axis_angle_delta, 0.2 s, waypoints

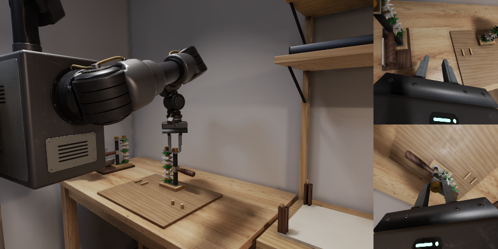R 596 -61 196, 0 0 -100, -61 79 0, 32. L 540 347 170, 61 -35 -71, -50 -87 0, 33. Base. Camera -258 -667 418, 84 53 -11, 53 -84 -2

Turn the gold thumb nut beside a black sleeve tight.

right position: -0.5 -0.6 2.6; gripper: 3.2
left gripper: 3.3
base: 0.0 0.0 0.0
